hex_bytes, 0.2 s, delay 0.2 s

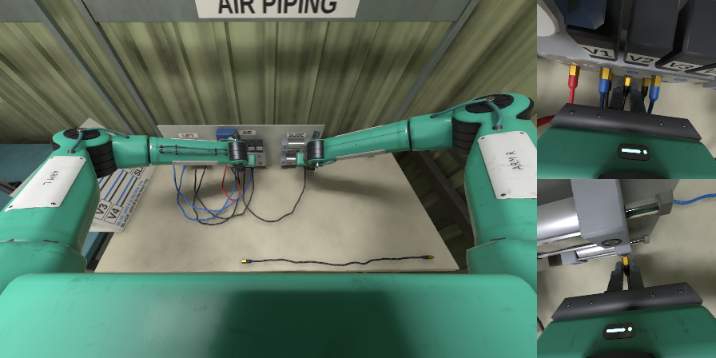R 167 619 543, 0 87 48, 100 1 0, 13. L -108 623 541, 1 87 49, 100 0 -1, 13. Base. Head 0 53. Camera 690, 0 80 60, 100 0 0

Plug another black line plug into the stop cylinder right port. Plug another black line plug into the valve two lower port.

8097FE807800800800FFF8157F980E800800800FFF800800800800800
